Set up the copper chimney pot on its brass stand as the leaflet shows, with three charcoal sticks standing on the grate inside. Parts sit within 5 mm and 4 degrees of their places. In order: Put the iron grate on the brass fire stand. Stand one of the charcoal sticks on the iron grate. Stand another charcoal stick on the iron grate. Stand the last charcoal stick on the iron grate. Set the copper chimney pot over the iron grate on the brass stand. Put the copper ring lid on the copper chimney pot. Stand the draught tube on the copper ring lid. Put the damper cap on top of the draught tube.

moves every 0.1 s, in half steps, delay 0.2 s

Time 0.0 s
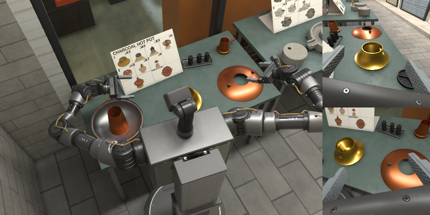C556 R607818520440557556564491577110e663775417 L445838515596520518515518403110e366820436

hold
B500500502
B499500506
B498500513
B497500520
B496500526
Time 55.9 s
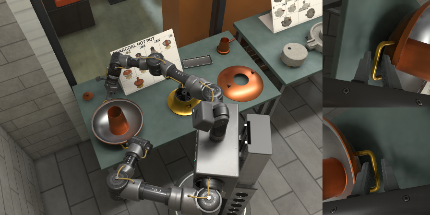C556 R398890527468582452460534585020e478820539 L436890450451574546467436569019e440817367

hold
hold
hold
hold
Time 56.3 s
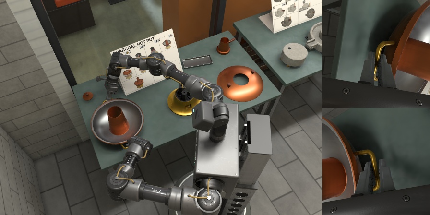C556 R398890526469582452459534585008e478820539 L436890450451574546468436570007e440817367

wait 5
R497502502
hold
hold
R497488502 L500486500
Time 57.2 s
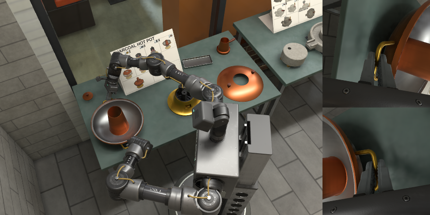C556 R398890526469582451458534584008e478820539 L436890450451574546468436570007e440817367

R497472502 L500472500
R498456501 L502456499
R500446500 L502450496
R502448499 L505452497
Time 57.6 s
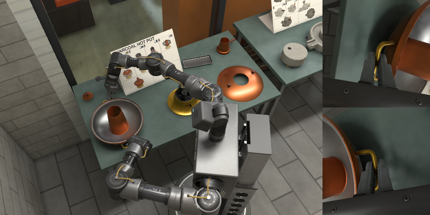C556 R398888527470582452458534584008e478818539 L435887451452575546467436570007e440813367

R501454502498504501500 L503458498
R499470503 L502472499
R499484503
hold
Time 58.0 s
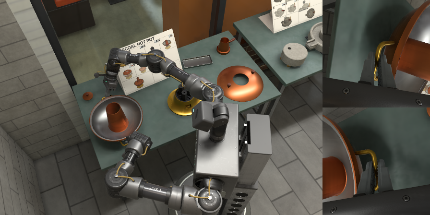C556 R398881527470582452458534584008e479814540 L436880450452575546467436570007e440809368

L502494496
hold
R502484499 L501486494502500499500
R503472498500508500500 L498474489502502499500
R506456487498510501500 L490458473501506502500e495470458
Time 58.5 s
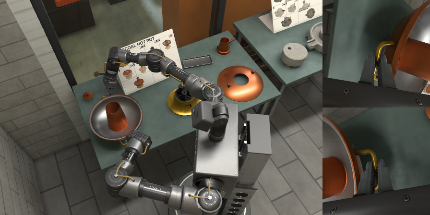C556 R398879527470582452458534584008e479813540 L436879451452575546467436570007e440808367

R509444473499514503500 L481448455501510502500e492464432
R510438456499518503500 L472442435501514502500e491468401
R509436444499520503500 L467440422501516502500e496476379
R509440432499520503500 L462444410501516502500e504482369
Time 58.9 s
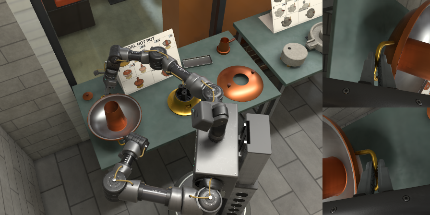C556 R399872523467582454464534587008e485812546 L432871445455575549472436571007e438802354

R508442426498522501500 L457446406501516502500e514484365
R508446424498522501500 L456452405501516502500e522492367
R507450422498520501500 L456454405501516502500e530492376
R506456420498520501500 L454458406501516502500e535494388
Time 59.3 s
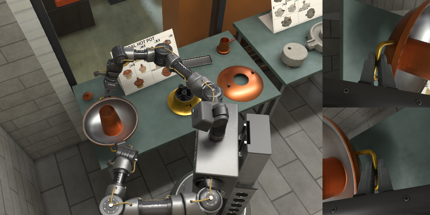C556 R400863512461582458473534590008e488812549 L425862430460574554480436574007e439800334

R505460419500520500500 L453460404501516502500e540494396
R504462417500520500500 L451464405501514502500
R503464412501520502500e469474470 L450466404499514503500
R502468411499520503500e464468462 L450470404499516503500
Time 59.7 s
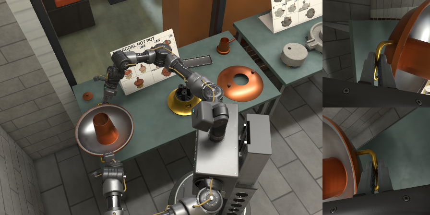C556 R401854493455582464486534593008e484810545 L414854410468574559491435576007e448800305

R501472409498520501500e463456457 L450472404501516502500
R500476407500520500500e461454449 L449478405501514502500
R499476406500520500500e456456438 L446478404499514503500
R500478410500520500500e457452433 L447480410499514503500
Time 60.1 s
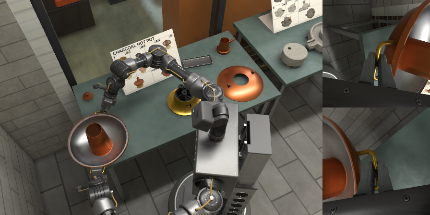C556 R401850478451581469496534594008e479805540 L405849393475574562500435576007e453799296

R501484419500518500500e461460435 L454484420501512502500
R501488435500514500500e469468444 L465488437501510502500
R501490454500510500500e480470458 L474490455499506503500
R502490473498508501500e492468472 L484492475499504503500
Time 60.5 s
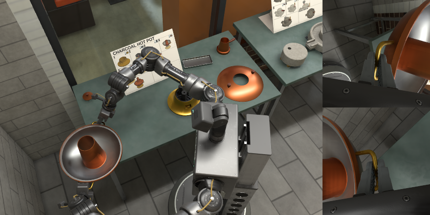C556 R400847460447581475508533594008e470797527 L394847375482574565508435576007e457798291

Re499478487
hold
R504494502500502500500
hold
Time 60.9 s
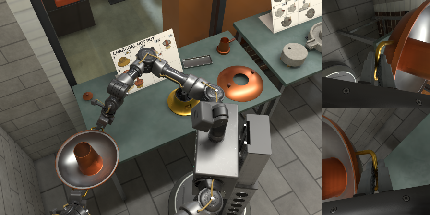C556 R400847453446581477512534593008e468792521 L389847368484574566512435575007e457797292

hold
hold
R506492498 L504492500
R509492499 L507490500
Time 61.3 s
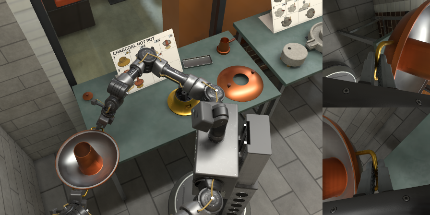C556 R400847453446581477511534593008e468792521 L389847369484574565512436576007e457797292

hold
R504492500
hold
hold
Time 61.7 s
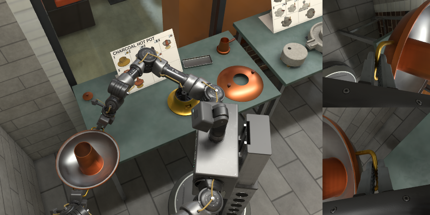C556 R400846453446581477511534593008e468792521 L390846369484574565511436576007e457796292

hold
B499500497
B498500490
B496500480
B493500470
R506494506 L504492507 B491500462
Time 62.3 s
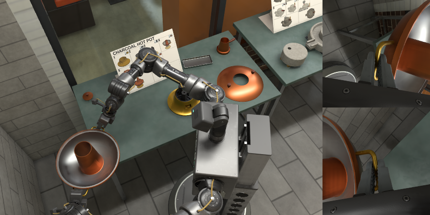C556 R402846455446581478513533593008e472792523 L390846371486574566513436575007e454796294

B489500455
B488501447
B486501440
L504492502 B485501434
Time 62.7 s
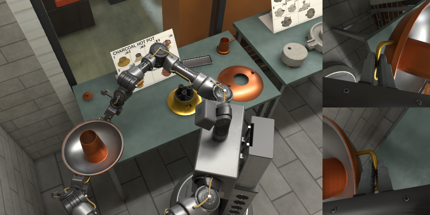C556 R413846473444581485524534591008e492792533 L390846391493574567522436573007e445796308

B483501430
R507492500 B482501425
L506492501 B481501421
B481501418
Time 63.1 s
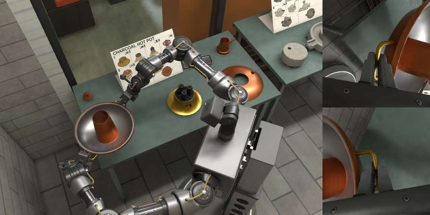C556 R435846500442581496542534584008e526792543 L397846424507574567536436568007e433796332

B481502417
B481502416
B481502417
B481502421
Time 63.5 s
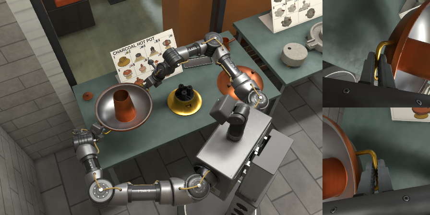C556 R464846522442581509559534573008e557792545 L411846456521574564550436558007e427796355

B481502423
B482501425
B484501431
L501494497 B485501435
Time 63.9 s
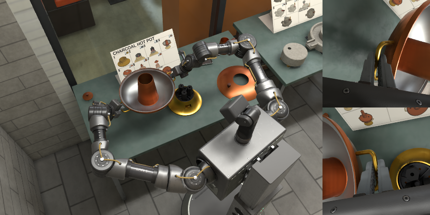C556 R507846541447581524577534555008e607792536 L438846492537574556563436543007e427796394

B486501441
B488501447
R500492496 L501492494 B490501456
R497494495 B491501463
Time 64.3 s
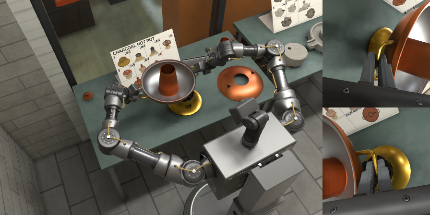C556 R536846546452581533585534541008e630792527 L459846510546574549570436532007e431796412

L498494497 B493501473
R497494495 B496501481
L498494497 B498500490
R496494498 L498496497
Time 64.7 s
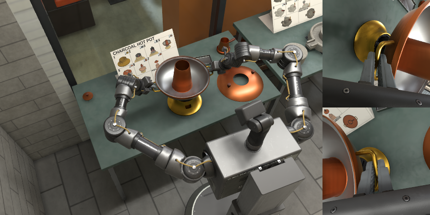C556 R556846547456581538589534531008e648792516 L476846520552574543573436523007e436796427

hold
hold
L502492496
hold
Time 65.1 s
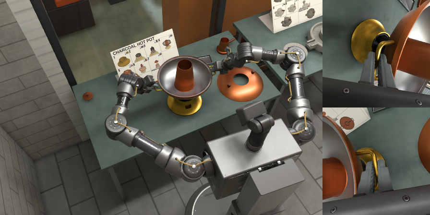C556 R557846547457581539589533530008e648792516 L477846521552574542573436522007e436797427

hold
hold
R505508497501500502500 L502508499
R508524497 L506522501503502501500
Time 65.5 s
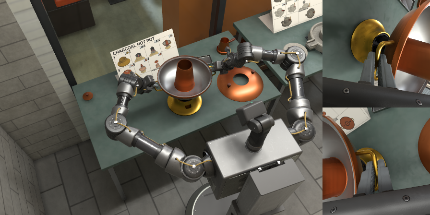C556 R558846547457581539589533530008e648792516 L477846521552574542573436522007e436796427

R509544499503502501500 L507540503
R509552499 L505550504503502501500
R506552498 L503552501
R502548496 L502548496
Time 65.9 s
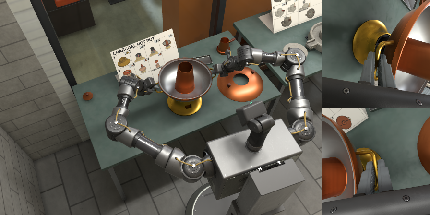C556 R559855548456580540589534530008e650798517 L478854522552574543574436521007e436801428

R502538496 L501536494501500502500
R502528496 L501528494
R502512496 L501512497
L500502496
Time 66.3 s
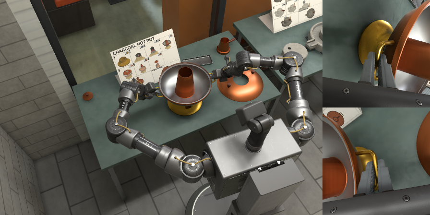C556 R559864548456580540589534530008e650804518 L478864522552574543574436521007e436806428

hold
hold
hold
hold
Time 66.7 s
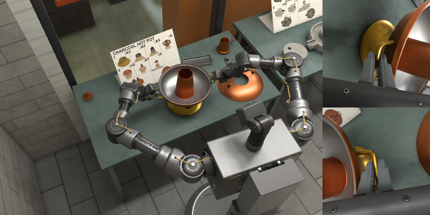C556 R559865547456580540589533530008e650805518 L478865522552574543574436521007e436807428

R503504498501502502500 L501502497
R503514498 L502512499
R503520498 L501520497
R502516499 L501518497
R502514496 L500514496
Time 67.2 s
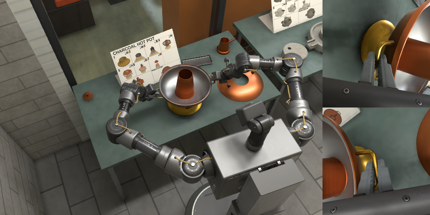C556 R559868547456580541589534530008e651807518 L478867522552574543574436520007e436808429

R502508496 L501508494
R503504498 L502504496
R502506499500500500514 L503506498502500499515
R502502499500502500511 L502502499500500500511
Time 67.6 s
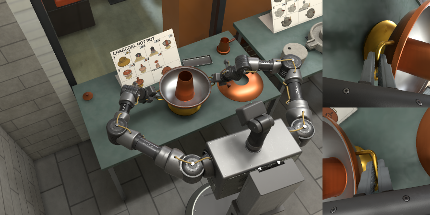C556 R559871547456580540589534530008e651809518 L478871522552574543574436521007e436810429

L501502497500500500500
R502504499
R502502499500500500500
L500500500
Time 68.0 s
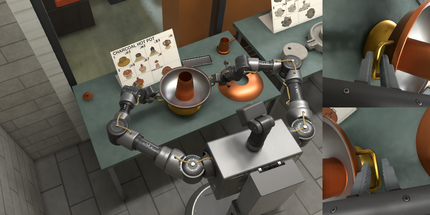C556 R559872547456580541589534530021e650809518 L478871522552574543574436520018e436810429

hold
hold
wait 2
R499500498
L500500500
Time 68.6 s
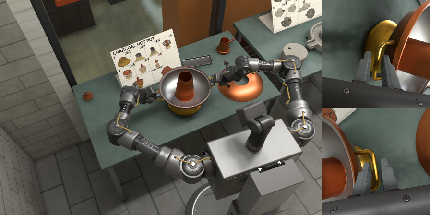C556 R559872547456580541589534529019e651810518 L478872522552574543574436520018e436811429

R500502500 L498502501
hold
hold
hold
R510480489 L490484492
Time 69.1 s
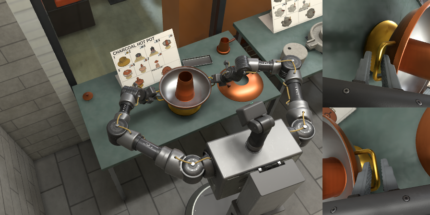C556 R559872547456580541589534529019e650810518 L478872522552574543574436520018e436811429

R521462482 L479468482
R534450478503498501500 L469454474502500503500
R544456484506498498500e538464492 L466450469504500510500
R567480505511496495500 L467454471510500520500
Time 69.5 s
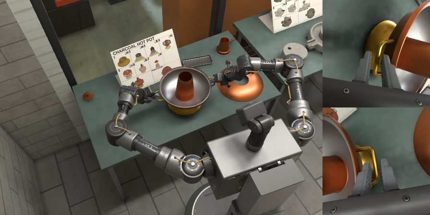C556 R563866545456580541589534530019e654806517 L474867519551574543575436520018e434808425

R589504528515494493519 L470458472514500529540
R605524545519492493500 L473462472516500533540
R608532550522492493500 L477460475517500534540
R606536551522492493500 L477464475517498534540e488470455
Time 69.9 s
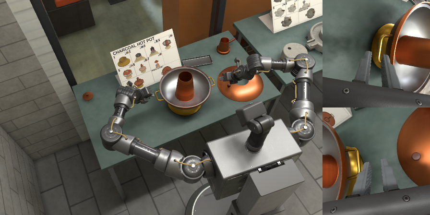C556 R579866549457577547589527537023e670806514 L468858513538578550585449515028e431802417

R604534552522492493500 L477466475519498533540
R607532553522494493500e598532452 L478466476519498533540
R609530552523494495500e592530444 L479466478519498533538
R609528552521492496500e586528441 L479466478518498531500
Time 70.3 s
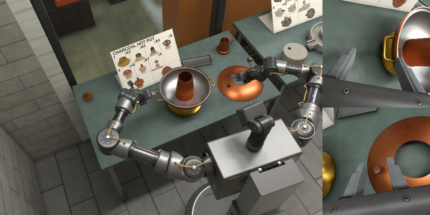C556 R597872558458572555588518544038e685812508 L464852509521577559593466511079e429798410

R609530552520492494500e575526443 L480468477519496530500
R605526554521494496500e563524446 L480468480520496532500
R597528552521494496500e551520453 L481470481521496529500
R577532546518494498500 L484476486518498524500
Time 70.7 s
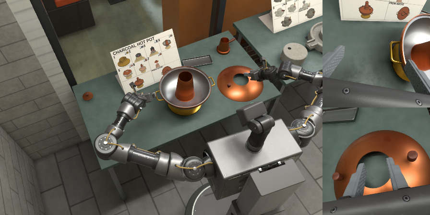C556 R619878568458566563586508550038e702818497 L460845504503571570598486510109e427796403

R547530536513496499500 L491482489512498516500
R520518523 L494490494505498508500
R505506508
hold
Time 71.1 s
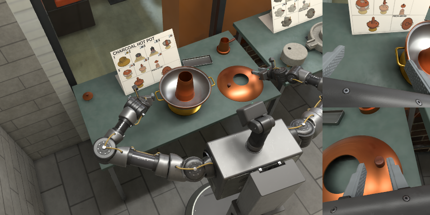C556 R633884577457559568585500553038e708822490 L457840502491563577599500511109e426796398

hold
hold
R493516512502500499500
R483532522
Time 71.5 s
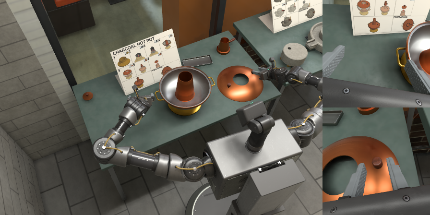C556 R633884577457559568585500553038e709822490 L457840501491563577599500512109e426796398

R479540527
R482536528
R489528519
R495516510
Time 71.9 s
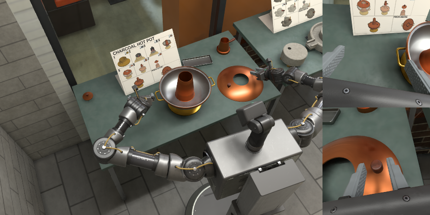C556 R630891582457559569585500553038e703826494 L457841502491563577599500512109e426796398

hold
hold
hold
R500500500500500500462
hold
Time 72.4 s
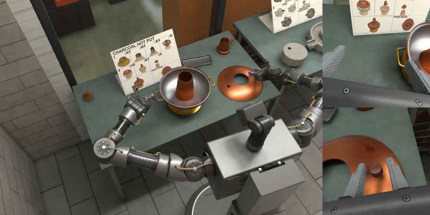C556 R629893583457559569585500553038e702828496 L457840502491563577599500511109e426796398

hold
hold
R500500500
hold
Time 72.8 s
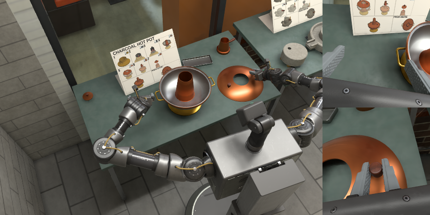C556 R629893583457559569585500553021e702828496 L457840502491563577599500511109e426796398

R500492500
R500478500498500501500
R500458500498500504500
R499440498495500508500
R497438499496500509500
R499444498496500509500
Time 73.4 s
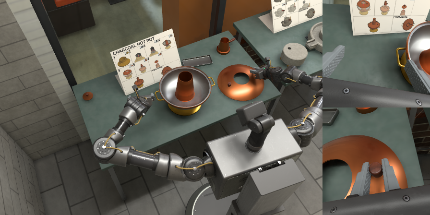C556 R629887583457559568585501553021e703825495 L457841502491563577599500511109e426796398

R499464498
hold
R499494498
R499496498498500504500
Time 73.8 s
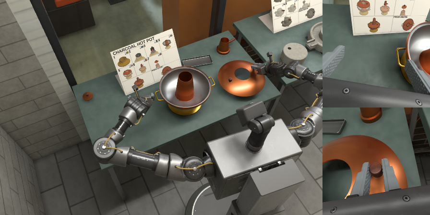C556 R629879583455559567585504553021e704822494 L457840502491563577599500511109e426796398

hold
hold
R498480497
R496462493
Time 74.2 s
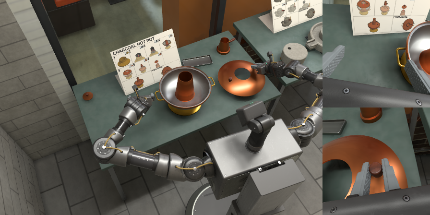C556 R629879583455559567585504553021e704822494 L457841502491563577599500511109e426796398

R487434487499500506500
R477416479e506458498
R466400472e501454502
R460394466
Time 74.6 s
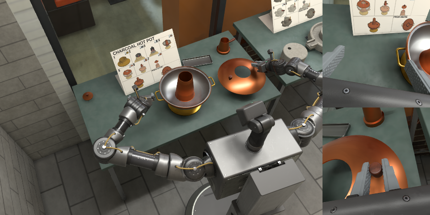C556 R627868581454559567585505553021e705817494 L457841502491563577599500511109e426796398

R450394463499500503500
R444400460499502503500
R435406458
R427408456499502503500
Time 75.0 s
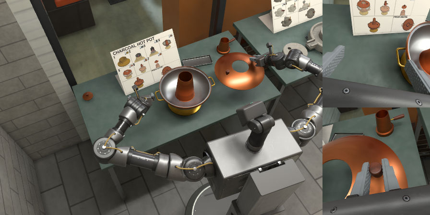C556 R618849574455559567585505553021e703808496 L457840502491563577599500512109e426796398

R420416456499504503500e439436534
R414426455499504503500
R407438455498504501500
R403450455498506501500
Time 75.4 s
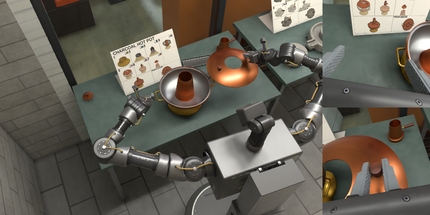C556 R602832566457558569586505550021e692796503 L457841502491563577599500512109e426796398

R395462455499506503500
R391472456498506504500e380432524
R389482457498508504500e372414508
R392488460499508503500e366412495
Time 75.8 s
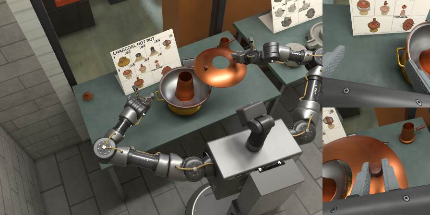C556 R582825558461559571589504546021e670784509 L457840502491563577599500512109e426796398

R390500458499510503500e360422485
R394506461499510503500e352434473
R397514461499512503500e353448466
R401520464499512503500e356460457
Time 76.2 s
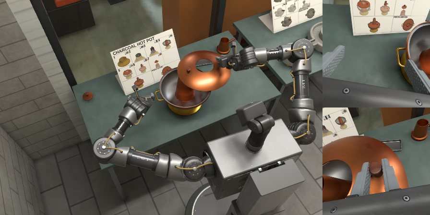C556 R560825550467559574592504539021e641767507 L457841502491563577599500512109e426796398

R417526467499510503500e375482461
R438530473499508503500e403494467
R466532484498506504500e438500478
R486530493e467504490
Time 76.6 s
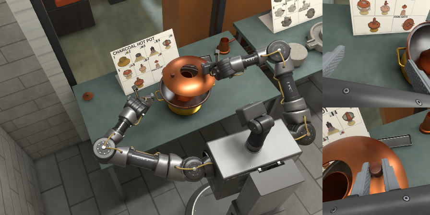C556 R543830544473559576595503531021e615762499 L456841501491563577599500512109e426796398

R499518498
hold
hold
hold
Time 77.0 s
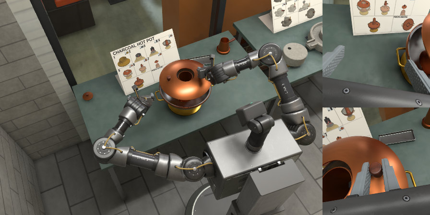C556 R541835543474559576595504530021e610762498 L457841502491563577599500511109e426796398

hold
R501498497
R501502497502500503500
R501510497503502505500
R501522497
